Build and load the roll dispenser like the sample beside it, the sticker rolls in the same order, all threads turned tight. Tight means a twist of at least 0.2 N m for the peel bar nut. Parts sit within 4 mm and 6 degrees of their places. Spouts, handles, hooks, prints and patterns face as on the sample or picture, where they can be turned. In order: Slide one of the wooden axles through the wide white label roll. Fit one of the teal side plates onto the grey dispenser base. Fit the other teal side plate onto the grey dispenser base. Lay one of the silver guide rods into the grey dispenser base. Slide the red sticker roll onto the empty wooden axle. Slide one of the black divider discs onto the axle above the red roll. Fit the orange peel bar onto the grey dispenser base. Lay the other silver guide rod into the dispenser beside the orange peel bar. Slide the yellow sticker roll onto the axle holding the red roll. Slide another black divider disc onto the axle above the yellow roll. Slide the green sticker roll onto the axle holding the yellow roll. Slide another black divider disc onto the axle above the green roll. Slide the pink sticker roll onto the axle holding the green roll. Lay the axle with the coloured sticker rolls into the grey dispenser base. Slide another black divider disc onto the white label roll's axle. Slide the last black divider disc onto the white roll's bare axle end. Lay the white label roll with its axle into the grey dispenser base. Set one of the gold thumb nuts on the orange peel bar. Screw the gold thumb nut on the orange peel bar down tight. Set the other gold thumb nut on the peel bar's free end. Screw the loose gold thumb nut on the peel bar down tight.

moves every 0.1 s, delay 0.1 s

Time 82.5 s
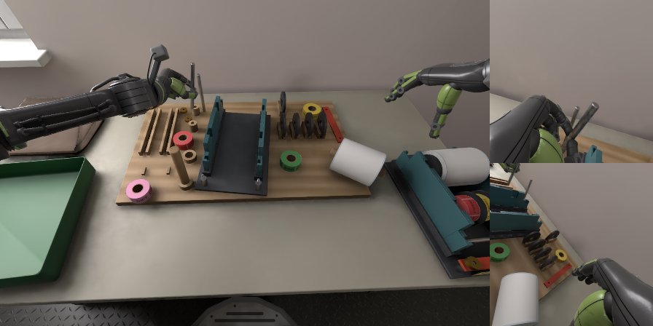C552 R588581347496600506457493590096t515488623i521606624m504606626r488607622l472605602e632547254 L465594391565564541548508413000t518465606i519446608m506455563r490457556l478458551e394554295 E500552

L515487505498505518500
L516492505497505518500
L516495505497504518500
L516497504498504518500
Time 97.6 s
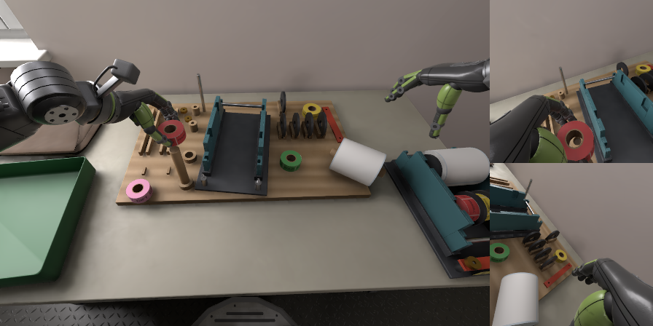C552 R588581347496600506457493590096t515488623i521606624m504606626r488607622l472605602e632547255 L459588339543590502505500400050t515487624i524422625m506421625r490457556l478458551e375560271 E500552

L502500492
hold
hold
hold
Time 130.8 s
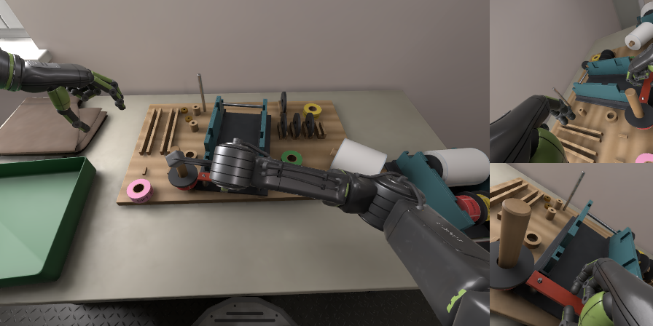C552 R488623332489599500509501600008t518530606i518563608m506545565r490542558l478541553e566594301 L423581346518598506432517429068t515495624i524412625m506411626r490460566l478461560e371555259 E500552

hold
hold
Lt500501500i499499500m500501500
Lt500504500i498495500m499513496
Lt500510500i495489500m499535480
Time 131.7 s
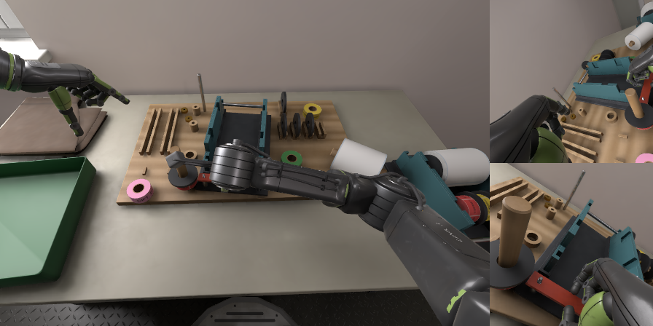C552 R488623332489599500509501600008t518530606i518563608m506545565r490542558l478541553e566594301 L423581346518598506432517429070t515512623i516396624m506456581r490460566l478461560e371555259 E500552

Lm500501494
Lm500500495
hold
hold
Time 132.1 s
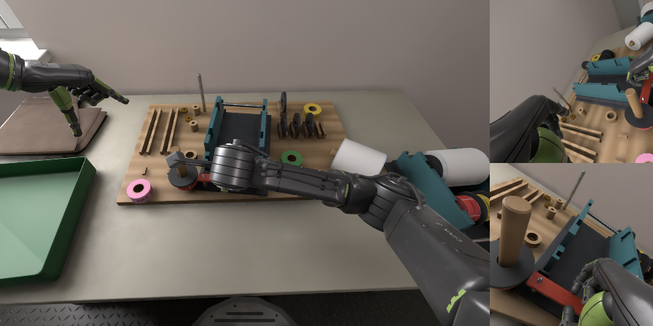C552 R488623332489599500509501600008t518530606i518563608m506545565r490542558l478541553e566594301 L423581346518598506432517429070t515512623i515397625m506457574r490460566l478461560e371555259 E500552

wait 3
Rt499501500i500498499 L506500507499496497500t500485502i500512501
Rt500499500i500499500 L510501516498492493500
Rt500498500i500502500 L513502522497489490500t500487501i500512499
R501498500t500495501i500505500 L514502524497487489500i500510490
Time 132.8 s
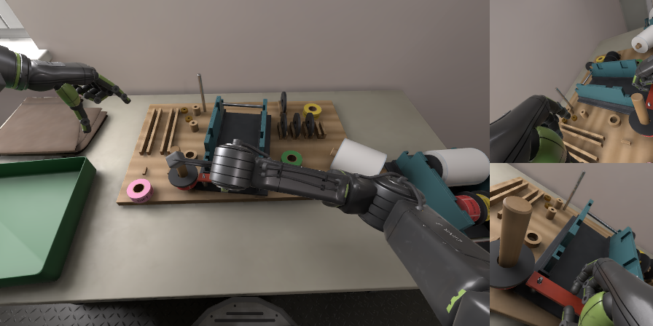C552 R488623332489599500509501600008t518530607i518563608m506545565r490542558l478541553e566594301 L425582349523597506437519425055t515502624i515407626m506457574r490460566l478461560e372556262 E500552

R501489499t499494501i499507500m500499502r500500502l500500501 L515502524498487488500i500512482e506502514
R503477499t499496500m500499505r500498503l500500503e502484510 L516502523498487488500t500501497i501510484
R515468501501496501500m500499507r500497504l501498505e517473513 L515502523497487488500t500496493i501509491
R529465503501493500500i500500499m500500506r500498503e532473508 L515503524497487489500t501490485i501510498
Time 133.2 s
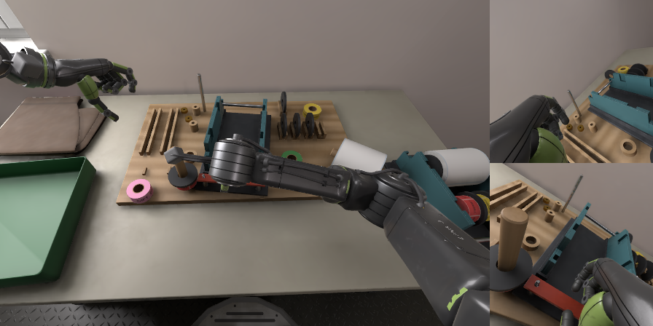C552 R489616332489599500508501600017t517524607i517570608m506544568r490541561l478541555e569588304 L433583362541591508460526412041t515496624i516423608m506457574r490460566l478461560e375558269 E500552

R540465505501491501500m500500504r500500502 L516503524497487489500t501489484i501505500
R545467505502489501500r500500502l500500502 L516502524498487489500t501490488i501505500
R547468505503488501500m500500501r500500502 L515503523498487488500t501491494i501504500
R546468505503489501500r500500502 L515503523497487488500t501490498i500503500
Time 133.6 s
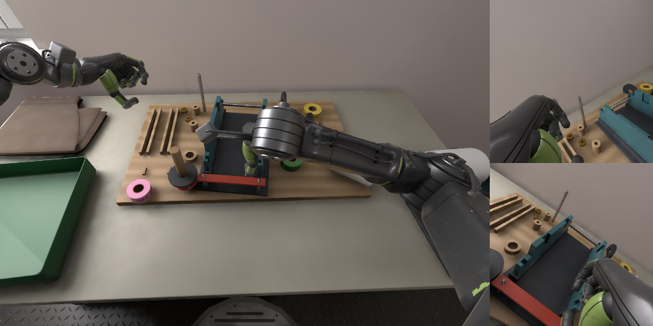C552 R504604334488599501496498600017t517524607i517569607m506544573r490539563l479539558e584582302 L438584371552584512479526406025t516484608i517430608m506457574r490460566l478461560e378559274 E500552

R546468505502489500500r500501501 L515503523497487489500t500499500
R546469506502488500500r500501501 L515503524497487489500t500498499i500504498m500500498r500500498l501499498
R548472506503488501500 L515503524497486488500t500498500i500501500m500499500r500500501l501500500
R550475506503488501500 L516503523497486488500m500500501r500500501
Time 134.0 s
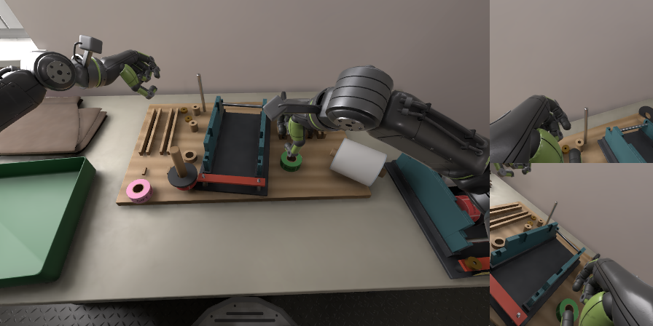C552 R523590337487599503478494597017t517524607i517569607m506544574r490540565l479539559e604574293 L445586382563575519502524403017t517477606i517434607m506457574r490460565l478461559e382562281 E500552

R552480506502488501500 L516502523497487488500t500500501m500500501r500500501l500500501
R553485506502487501500 L515503523497487488500t501497499i501504499m500500499r500500498l500499499
R554491507503486501500 L515504523497486488500t501498500i500499500m500499500r500500499l500499500
R555495507504486501500 L515504523497486489500m500500501r500500501
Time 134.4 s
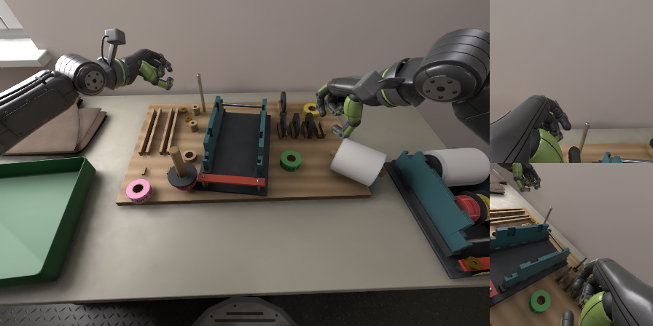C552 R548581341485599504458490590017t517524607i517569607m506544574r490540566l479539559e623567273 L452587395572562531527515405012t517474606i518436607m506457573r490460565l479461559e391566290 E500552

R555498506503487500500 L515503524497487489500m500500501r500500501l500501501
R555499506503487500500 L515503523497487488500
R554499507503486501500 L513503521498488489500
R551499506503487501500 L511503517498489491500
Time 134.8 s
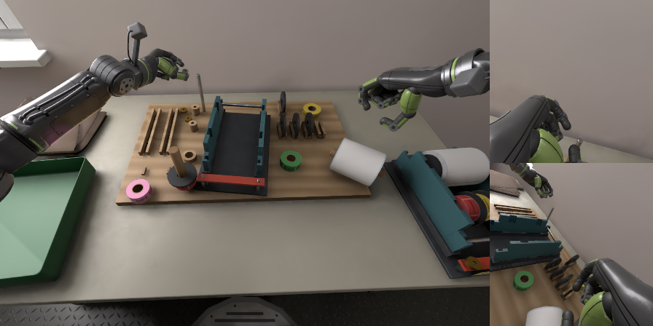C552 R572581345483598505442485580017t517524607i517569607m506544574r490540566l479539559e629564261 L459589406575552542547505412012t518472606i517433607m506456574r490460566l479461560e401573296 E500552

R539499504503489500500 L506500510
R526499502502492499500 L501499502499498498500
R512499501 L498498499500499499500
hold
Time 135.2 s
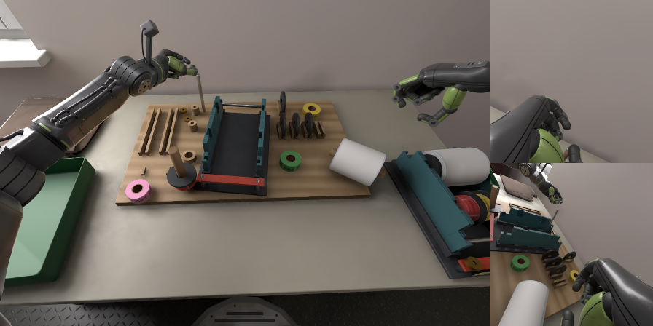C552 R587581347481598506431483570017t517524607i517569607m506544574r490540566l479539559e629563260 L461590410574548547554500416012t518472606i517433607m506456574r490460566l478461560e404575298 E500552

hold
R498499499500500500500
hold
hold
L499498499
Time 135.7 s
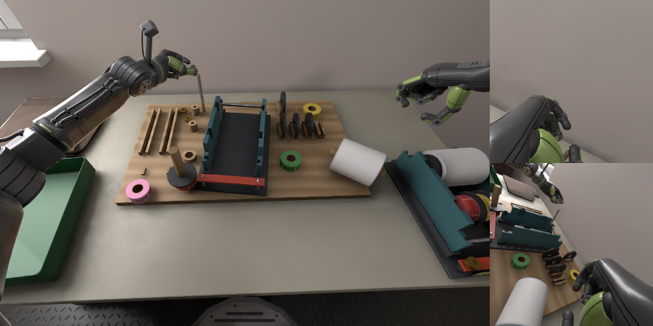C552 R587581347481598506431483570017t517524607i517569607m506544574r490540566l479539559e629564260 L461590410574547548554500416012t518472606i517433607m506456574r490460566l478461560e405575298 E500552

R497499499 L498497499
Le499495501
hold
hold
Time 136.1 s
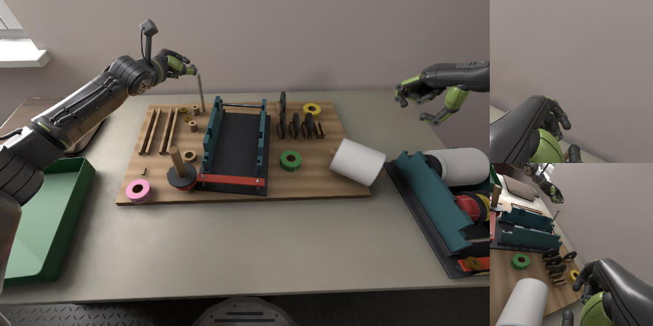C552 R587581347481598506431483570017t517524607i517569607m506544574r490540566l479539559e629564260 L461589410574547548554500416012t518472606i517433607m506456574r490460566l478461560e404574298 E500552

hold
L501509499
L503519500
L504527500
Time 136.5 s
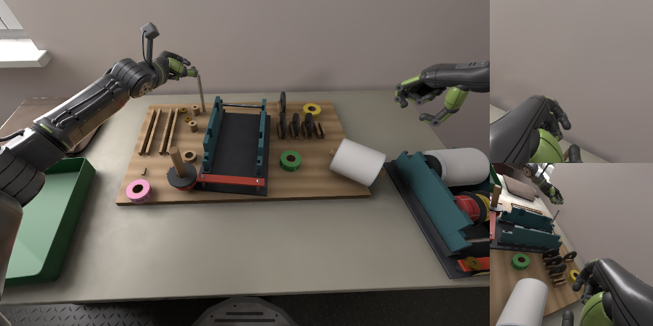C552 R587581347481598506431483570017t517524607i517569607m506544574r490540566l479539559e629564260 L462592410574548547554500416012t518472606i517433607m506456574r490460566l479461560e404574298 E500552

L504531501
L504532501
L503528501
L503525501
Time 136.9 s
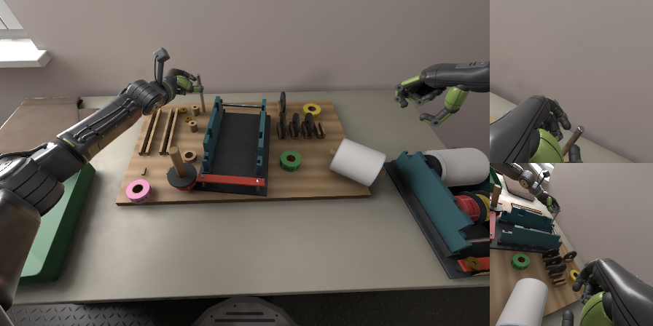C552 R587581347481598506431483570017t517524607i517569607m506544574r490540566l479539559e629564260 L464606411574547547554500416012t518472606i517433607m506456574r490460566l479461560e409581298 E500552

L502523501
L502519500
L501513500
L501506500
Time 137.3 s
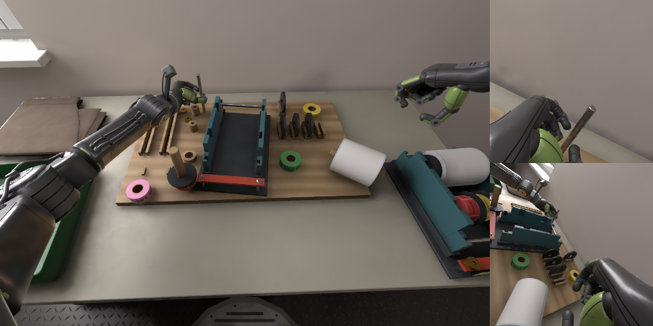C552 R587581347481598506431483570017t517524607i517569607m506544574r490540566l479539559e629564260 L465616411574547547554500416012t518472606i517433607m506456574r490460566l479461560e414586298 E500552

hold
L499499499
hold
Lt500495500i501505500
hold
Li500505500
